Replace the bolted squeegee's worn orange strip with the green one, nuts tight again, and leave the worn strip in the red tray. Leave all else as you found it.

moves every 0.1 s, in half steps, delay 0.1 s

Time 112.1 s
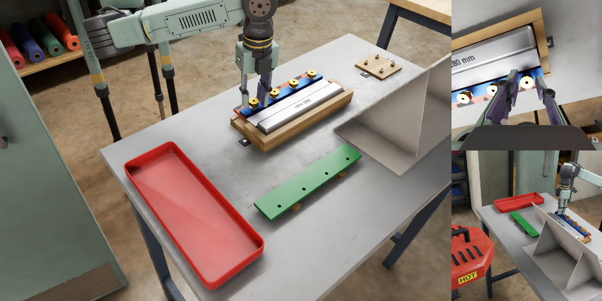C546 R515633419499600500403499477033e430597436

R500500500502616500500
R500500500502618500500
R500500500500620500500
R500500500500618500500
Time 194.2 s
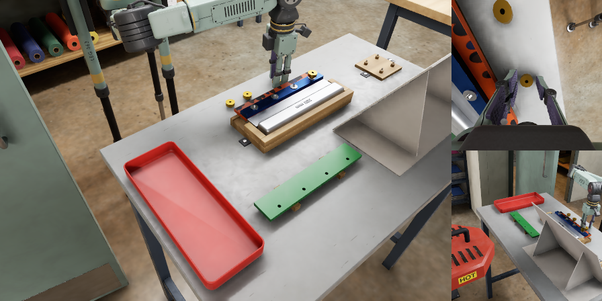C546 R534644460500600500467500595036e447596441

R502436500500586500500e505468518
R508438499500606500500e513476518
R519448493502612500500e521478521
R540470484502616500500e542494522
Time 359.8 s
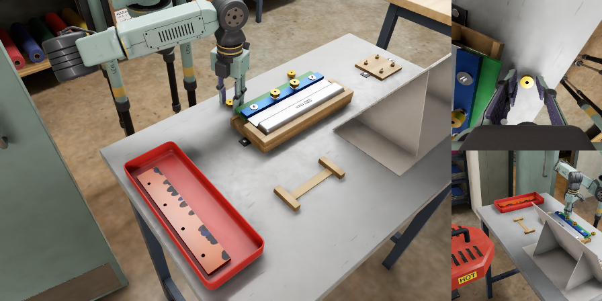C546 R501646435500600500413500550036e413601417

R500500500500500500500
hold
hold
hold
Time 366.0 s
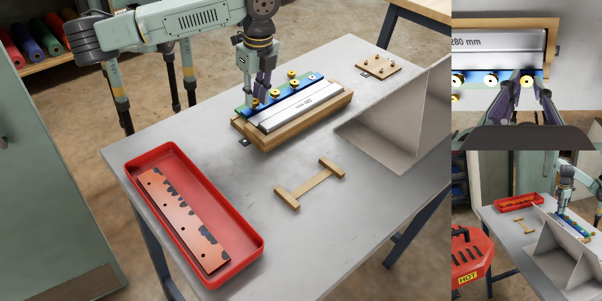C546 R516632419500600500414500450023e427590417

R502506500500616500500e500500500
R502506500500616500500e500504498
R502506500500616500500e500504498
R502506500500618500500e498500500
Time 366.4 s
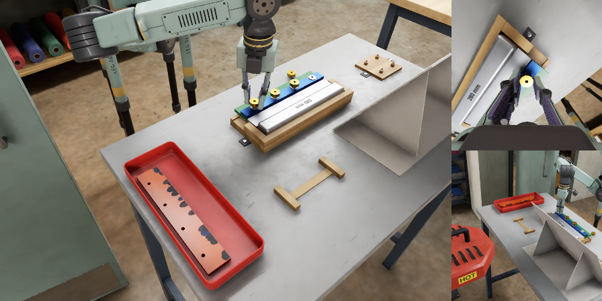C546 R516632419500600500406500535023e427590417

R502506500500620500500e500504498
R502506500500616500500e498502498
R502506500500618500500e498500500
R502506500500618500500e498502500
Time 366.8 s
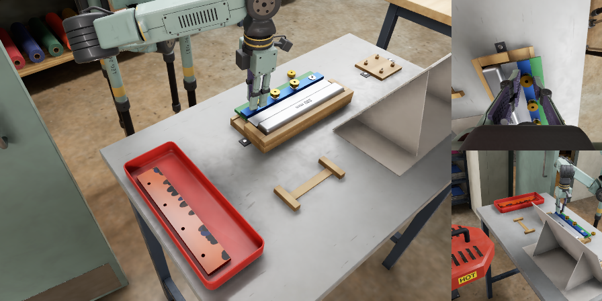C546 R516632419500600500467500594023e427590417

R502506500500618500500e498500500
R502506500500616500500e498504498
R500506500500618500500e498502498
R500506500500620500500e498500500
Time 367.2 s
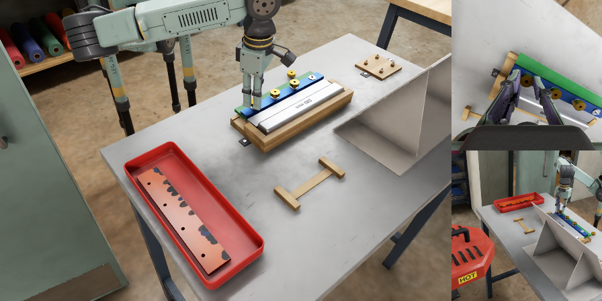C546 R516632419500600500551500586023e427590417

R500506500500616500500e500504498
R500506500500618500500e500502500
R500506500500620500500e498500500
R500506500500620500500e501508496
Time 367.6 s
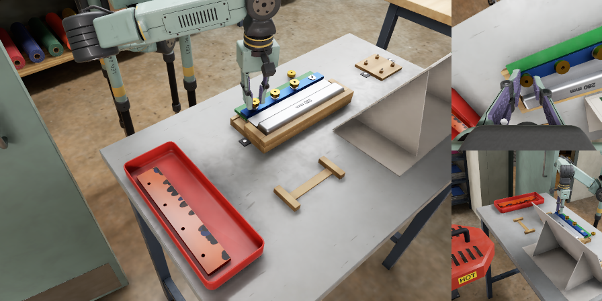C546 R516632419500600500599500515023e427590418

R500504500500618500500e498500500
R500504500500616500500e498500500
R500504500500618500500
R500504500500608500500e493466519
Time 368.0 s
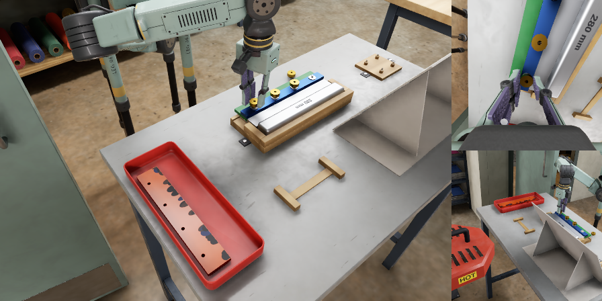C546 R516632419500600500574500432023e427590418

R500504500500570500500
hold
R500504500500504500500
hold
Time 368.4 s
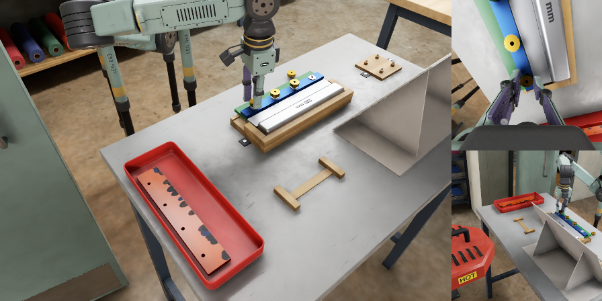C546 R516632419500600500530500405023e426585420

R500504500500500500510
R500504500500500500509
hold
hold
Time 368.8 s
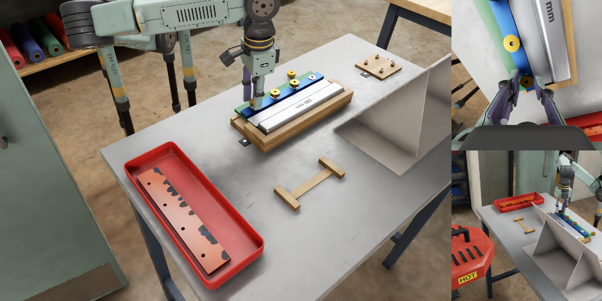C546 R516633419500600500530500405031e426585420

R500500500500496500500
R500500500500478500500
R500500500500452500500
R500500500500420500500
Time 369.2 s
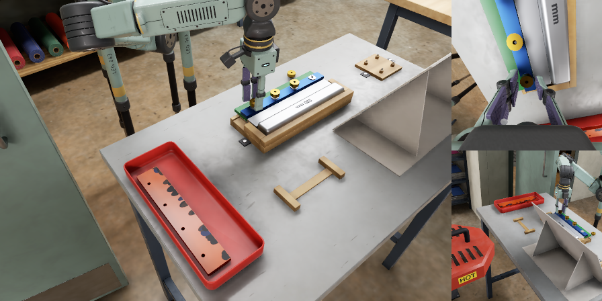C546 R516633419500600500542500409032e426586420

R500500500500398500500
R502500500500388500500e514552474
R502500502500384500500
R500502500500386500500e508524489
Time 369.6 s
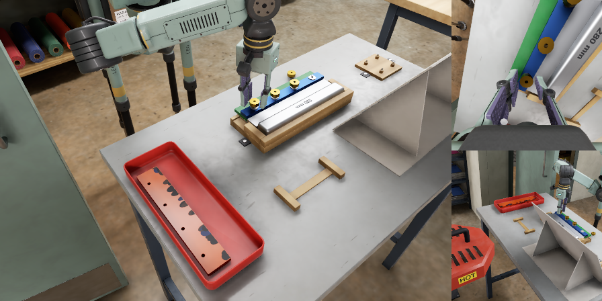C546 R516633419500600500593500464032e428595415

R500500500498384500500e503510495
R500500500498386500500e500498500
R500500500500384500500e502506498
R500500500500384500500e500502500
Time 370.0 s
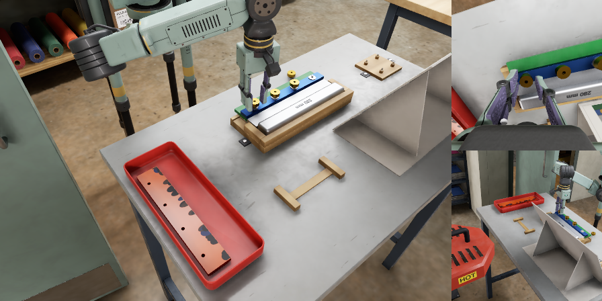C546 R516633419500600500588500548032e430598413

R500500500500382500500e500502500
R498500500500386500500e500500500
R500500500500384500500e498498500
R500500500500386500500e500504498
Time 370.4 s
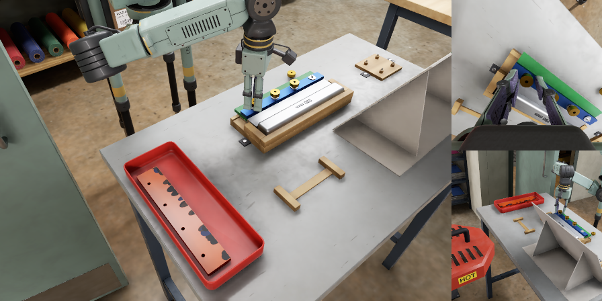C546 R516633419500600500518500598032e430599413

R500500500500384500500e498496502
R500500500500384500500e500500500
R500500500500386500500e500498500
R500500500500382500500e500496502
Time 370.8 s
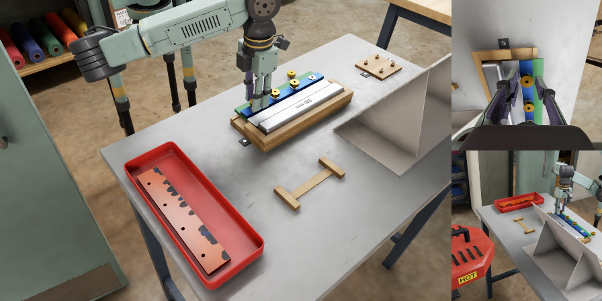C546 R516632419500600500436500576032e430599413

R500500500500386500500e500500500
R500498500500386500500e498496502
R500500500500384500500e500504498
R500500500500382500500e498498500
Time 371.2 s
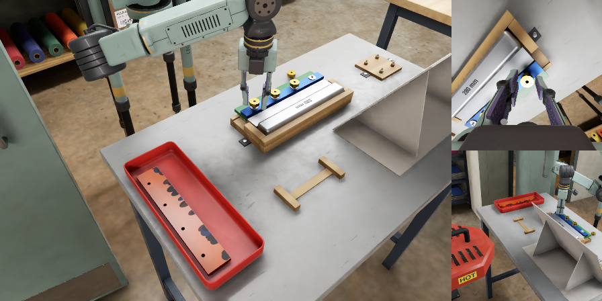C546 R516632419500600500400500501032e430598413

R500500500500382500500e502506498
R500500500500386500500e500502500
R500500500500384500500e503510495
R500500500498382500500e505514493
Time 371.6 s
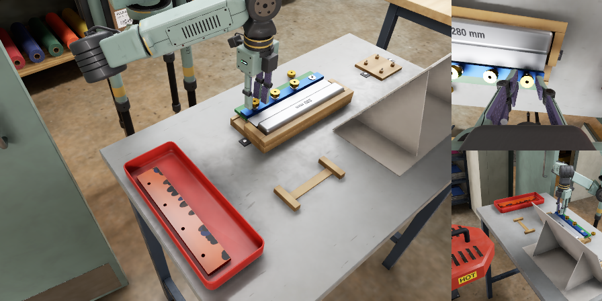C546 R516632419500600500435500424032e430599413

R500500500500390500500e504506497
R500500500500434500500
R500500500500478500500
hold
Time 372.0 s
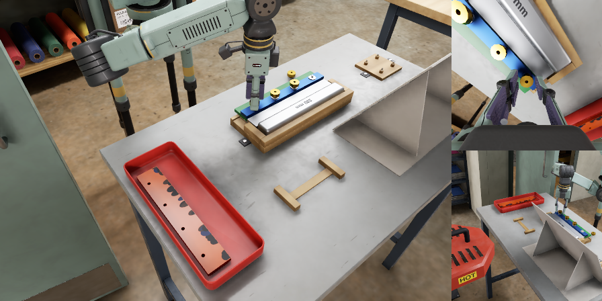C546 R516632419500600500493500400032e430601412

hold
R500500500500500500482
hold
hold
hold
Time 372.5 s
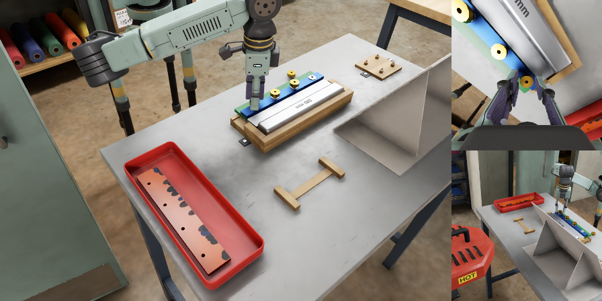C546 R516632419500600500494500400029e431601412

hold
hold
hold
hold
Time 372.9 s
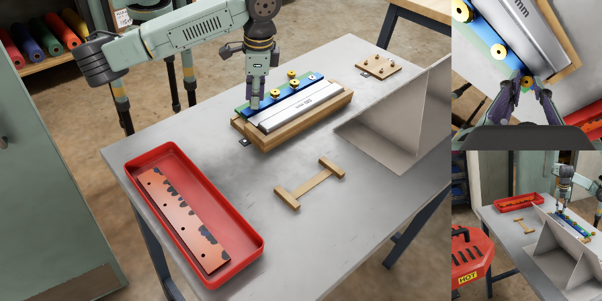C546 R516632419500600500494500400024e431601412

R500500500500504500500
R500500500500524500500
R500500500500548500500
R500500500500578500500
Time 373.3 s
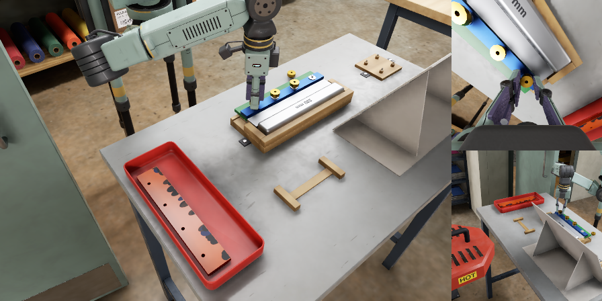C546 R516632419500600500486500401023e430600413

R500500500500604500500e485454520
R500500500500616500500
R502500500500618500500e492466517
R502500500500616500500e497486509
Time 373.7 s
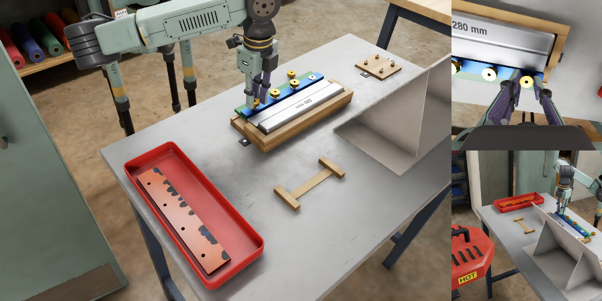C546 R516632419500600500425500434023e427592416

R502500500500616500500e500500500
R502500500500616500500e502502498
R502500500500616500500e500498500
R502500500500616500500e502504498
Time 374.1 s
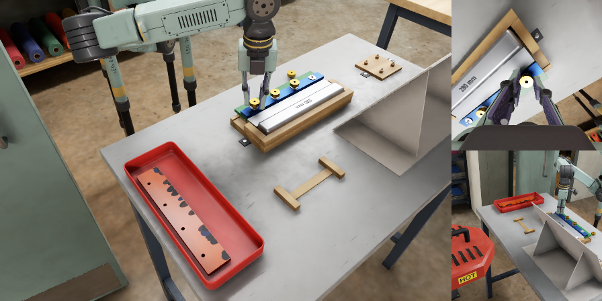C546 R516632419500600500401500516023e427590417

R502500500500614500500e502502500
R502500500500614500500e500498502
R502500500500616500500e504506497
R502500500500616500500e502500500
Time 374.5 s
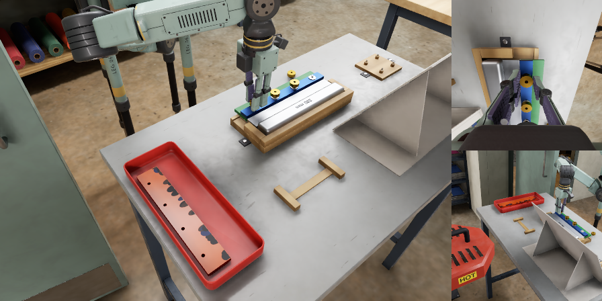C546 R516633419500600500449500586023e427590418

R502500500500616500500e500498500
R502500500500618500500e501506496
R502500500500614500500e500500500
R500500500500616500500e500500500
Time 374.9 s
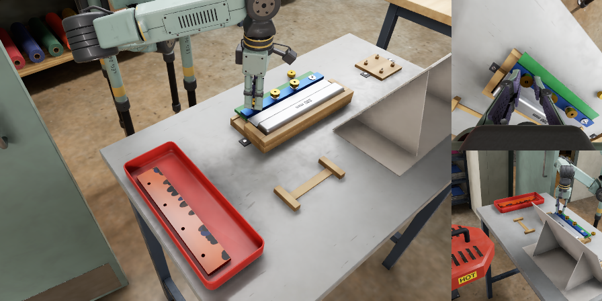C546 R516633419500600500534500594023e427591417

R500500498500616500500e498496502
R500500500500614500500e498496502
R500500500500616500500e502506498
R500500500500616500500e498500500
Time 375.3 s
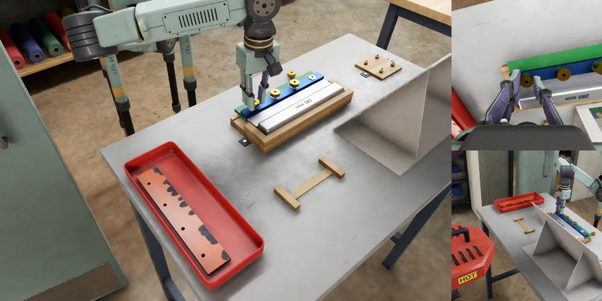C546 R516633419500600500594500534023e427590418

R500500500500614500500e498498500
R500500500500616500500e499506496
R500500500500616500500e498496502
R500500500500618500500
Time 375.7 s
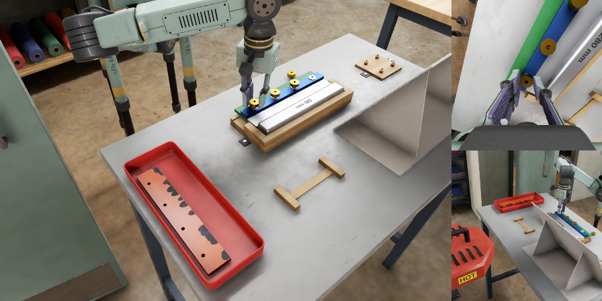C546 R516633419500600500586500450023e427590417

R500500500500610500500e493468519
R500500500500566500500
R500500500500524500500e498500500
hold
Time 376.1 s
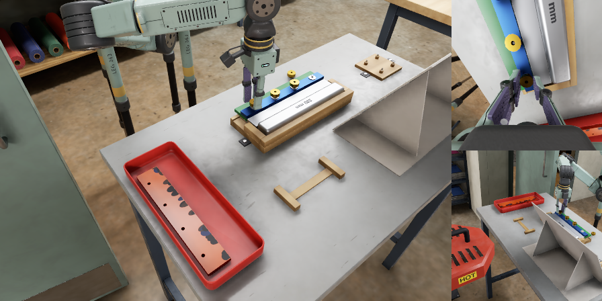C546 R516633419500600500531500405023e426585420

hold
R500500500500500500510
R500500500500500500509
hold
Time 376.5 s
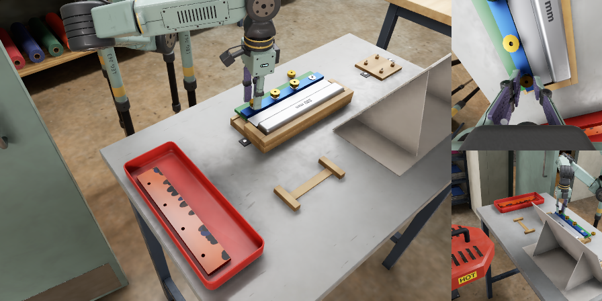C546 R516633419500600500529500404024e426586420

hold
R500500500500496500500
R500500500500476500500
R500498500500450500500
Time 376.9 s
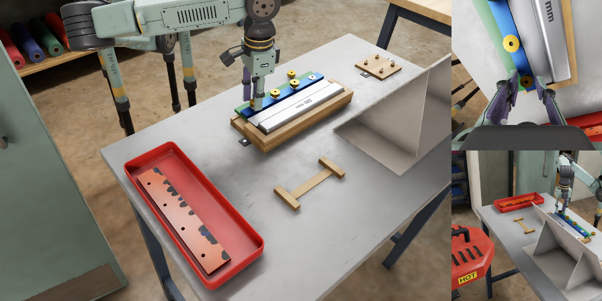C546 R516633419500600500530500405033e426586420

R500500500500420500500
R500500500500398500500e510548474
R500500500500388500500
R500502500500386500500
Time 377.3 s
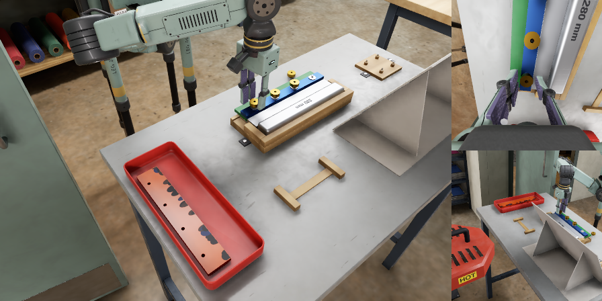C546 R516632419500600500577500436033e428593416

R500502500500386500500e507516493
R500500500500384500500e502504498
R500498500500384500500e500500500
R500500502500384500500e498496502
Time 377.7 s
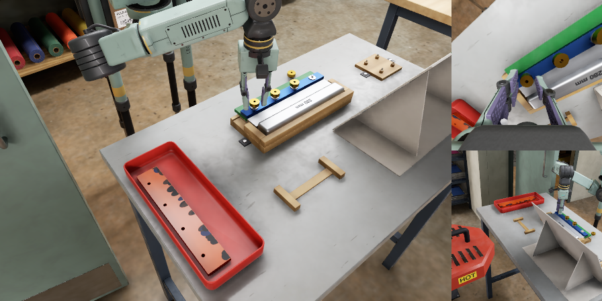C546 R516633419500600500598500518033e429598413

R500502500500382500500e500502500
R500500500500382500500e500504498
R500500500500382500500e501508496
R500500500500384500500e498498500
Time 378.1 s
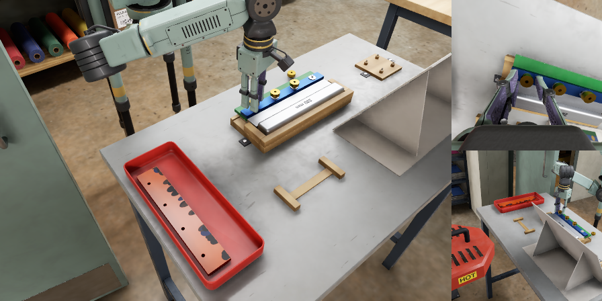C546 R516633419500600500549500587033e430599413

R500500500500384500500e500502500
R500500500500382500500e498498502
R500500500500382500500e498500500
R500500500500384500500e500500500
